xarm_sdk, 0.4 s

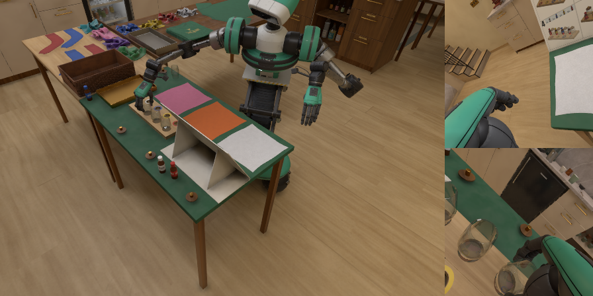R 485 -575 885, 0 -1 -100, 93 -37 0, 47, tips 15 15 125, 24 77 126, 6 77 125, -10 43 56, -22 42 51. L 461 241 993, 0 0 -100, -100 0 0, 96, tips 15 12 123, 21 -106 124, 4 -106 125, -12 -107 122, -28 -104 102. Base. Camera 1596 145 1792, -70 -18 -69, -27 96 2
right.set_servo_cartesian([484.8, -574.5, 885.4, 179.8, 0.3, 68.1])
right.set_gripper_position(414)
right.move_thumb(14.6, 15.0, 124.5)
right.move_index(24.0, 76.7, 125.6)
right.move_middle(6.1, 76.9, 125.4)
right.move_ring(-10.1, 43.2, 55.8)
right.move_little(-21.8, 41.5, 50.6)
left.set_servo_cartesian([460.9, 241.3, 992.6, 180.0, 0.0, -90.0])
left.set_gripper_position(850)
left.move_thumb(15.1, 12.0, 123.1)
left.move_index(21.1, -105.7, 124.2)
left.move_middle(4.0, -106.2, 125.3)
left.move_ring(-12.5, -106.9, 121.5)
left.move_little(-28.1, -104.4, 102.2)
base.move(0.0, 0.0, 0.0)

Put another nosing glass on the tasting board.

right.set_servo_cartesian([484.4, -574.6, 883.2, 179.9, 0.3, 68.1])
right.set_gripper_position(478)
right.move_thumb(14.5, 9.9, 124.5)
right.move_index(23.9, 82.1, 125.4)
right.move_middle(6.1, 82.2, 125.4)
right.move_ring(-10.4, 42.6, 56.1)
right.move_little(-21.3, 41.1, 51.4)
left.set_servo_cartesian([461.1, 241.0, 992.7, 180.0, 0.0, -90.0])
base.move(-0.1, 0.0, 0.0)
